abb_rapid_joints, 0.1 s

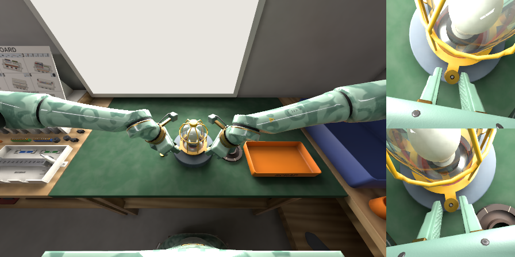R joints 107 34 -123 119 -129 47 26, 447 -71 69, 23 36 -90, 86 -52 1, 29. L joints 102 37 -115 116 -125 52 12, 457 74 68, 21 -37 -90, -88 -47 -1, 29. Torso joints 293. Base. Head 0 49. Camera 163 0 525, 66 0 -75, 0 -100 0
T_ROB_R: MoveAbsJ [107.5,34.0,-122.8,119.4,-128.7,47.5,25.5], vmax, fine, tool0;
T_ROB_R: g_MoveTo 28.7;
T_ROB_L: MoveAbsJ [101.6,36.9,-115.4,116.2,-124.8,51.8,12.1], vmax, fine, tool0;
T_ROB_L: g_MoveTo 28.6;
Set_torso [292.8];
Set_base [0.0,0.0,0.0];
Set_head [-0.1,48.8];

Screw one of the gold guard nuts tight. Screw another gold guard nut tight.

T_ROB_R: MoveAbsJ [110.7,32.8,-126.8,113.4,-103.3,38.1,-10.2], vmax, fine, tool0;
T_ROB_L: MoveAbsJ [99.5,34.7,-113.5,120.0,-141.4,63.2,39.2], vmax, fine, tool0;
Set_base [-0.1,0.0,0.0];
